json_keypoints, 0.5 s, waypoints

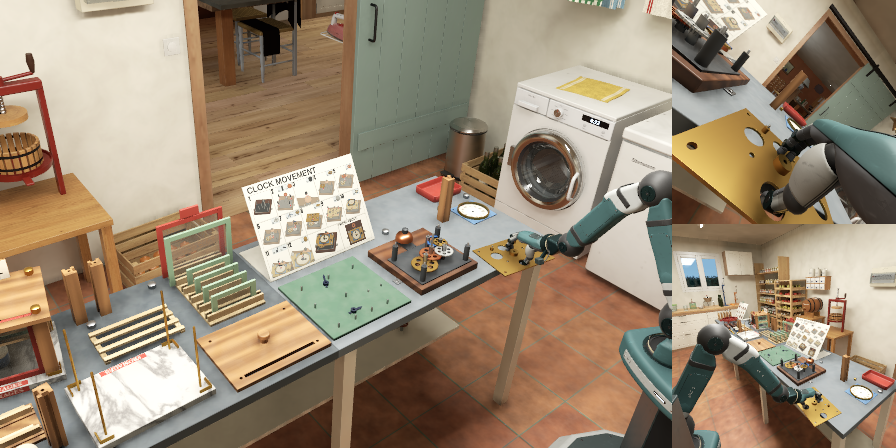R 235 -538 7, 10 -36 -93, 27 -89 37, 53, tips 15 13 125, 24 80 126, 7 81 125. Base. Camera 1215 1018 1186, -19 -83 -53, -98 21 3
{"arm": {"points": [222.3, -494.6, 118.6, 225.1, -505.1, -6.3, 244.4, -569.9, 20.8], "thumb": [15.2, 12.7, 124.6], "index": [23.9, 80.3, 125.6], "middle": [6.7, 80.9, 125.2]}, "base": [0.0, 0.0, 0.000]}

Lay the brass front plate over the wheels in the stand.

{"arm": {"points": [222.7, -495.2, 119.8, 226.5, -509.7, -3.1, 242.8, -564.4, 19.1], "thumb": [15.4, 20.4, 124.6], "index": [24.0, 75.6, 125.7], "middle": [6.2, 77.3, 125.3]}, "base": [-0.1, 0.0, 0.000]}
